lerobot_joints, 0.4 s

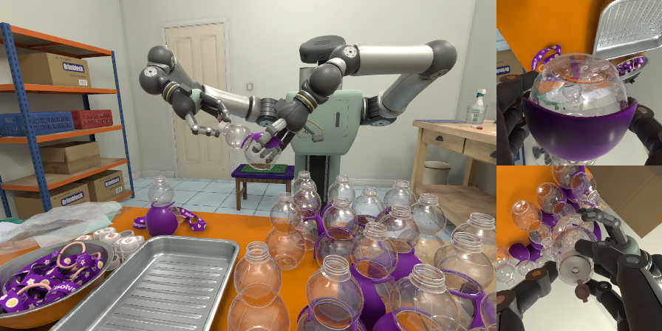R joints 121 61 -104 76 -70 64 -6, 582 -290 1003, 9 85 -52, -71 42 57, 33, tips 0 -30 144, 23 5 147, 0 21 145, -23 7 146. L joints 117 12 -103 86 -39 17 -7, 606 -177 940, 25 -65 -72, 94 0 33, 87, tips 0 53 144, 23 -47 146, 0 -52 147, -23 -46 147. Torso joints 495. Camera 1229 -74 1061, -95 -21 -25, -21 98 -2
{"right_j1.pos": 120.9, "right_j2.pos": 60.6, "right_j3.pos": -104.0, "right_j4.pos": 75.7, "right_j5.pos": -70.4, "right_j6.pos": 63.7, "right_j7.pos": -5.8, "right_grip.pos": 26, "right_thumb_x.pos": 0.0, "right_thumb_y.pos": -29.8, "right_thumb_z.pos": 144.4, "right_index_x.pos": 23.0, "right_index_y.pos": 5.0, "right_index_z.pos": 147.2, "right_middle_x.pos": 0.0, "right_middle_y.pos": 21.1, "right_middle_z.pos": 145.3, "right_ring_x.pos": -23.0, "right_ring_y.pos": 6.7, "right_ring_z.pos": 146.2, "left_j1.pos": 117.3, "left_j2.pos": 11.8, "left_j3.pos": -102.7, "left_j4.pos": 85.9, "left_j5.pos": -38.8, "left_j6.pos": 16.8, "left_j7.pos": -6.6, "left_grip.pos": 69, "left_thumb_x.pos": 0.0, "left_thumb_y.pos": 52.9, "left_thumb_z.pos": 144.4, "left_index_x.pos": 23.0, "left_index_y.pos": -47.1, "left_index_z.pos": 146.5, "left_middle_x.pos": 0.0, "left_middle_y.pos": -51.6, "left_middle_z.pos": 146.6, "left_ring_x.pos": -23.0, "left_ring_y.pos": -46.0, "left_ring_z.pos": 146.6, "t1.pos": 495.1}

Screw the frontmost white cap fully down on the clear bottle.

{"right_j1.pos": 115.7, "right_j2.pos": 60.5, "right_j3.pos": -98.6, "right_j4.pos": 73.3, "right_j5.pos": -71.9, "right_j6.pos": 65.4, "right_j7.pos": 41.8, "right_grip.pos": 15, "right_thumb_x.pos": 0.0, "right_thumb_y.pos": -1.2, "right_thumb_z.pos": 133.7, "right_index_x.pos": 23.0, "right_index_y.pos": -12.6, "right_index_z.pos": 137.6, "right_middle_x.pos": 0.0, "right_middle_y.pos": 9.3, "right_middle_z.pos": 141.3, "right_ring_x.pos": -23.0, "right_ring_y.pos": -7.9, "right_ring_z.pos": 139.3, "left_j1.pos": 117.9, "left_j2.pos": 13.1, "left_j3.pos": -102.8, "left_j4.pos": 92.1, "left_j5.pos": -37.5, "left_j6.pos": 6.3, "left_j7.pos": -4.8, "left_grip.pos": 57, "left_thumb_x.pos": 0.0, "left_thumb_y.pos": 21.4, "left_thumb_z.pos": 141.7, "left_index_x.pos": 23.0, "left_index_y.pos": -25.0, "left_index_z.pos": 144.4, "left_middle_x.pos": 0.0, "left_middle_y.pos": -30.5, "left_middle_z.pos": 145.5, "left_ring_x.pos": -23.0, "left_ring_y.pos": -25.0, "left_ring_z.pos": 144.5, "t1.pos": 495.2}
